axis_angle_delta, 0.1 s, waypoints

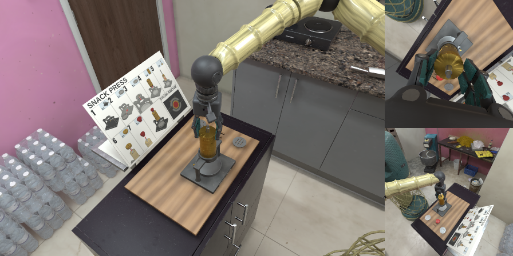R 736 -238 255, 0 1 -100, 100 5 0, 56. Camera 612 356 901, 20 -66 -72, -97 -23 -5

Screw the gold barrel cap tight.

position: -0.1 -0.1 0.0; rotation: -0.01 0.01 -1.00 37.4; gripper: 4.6
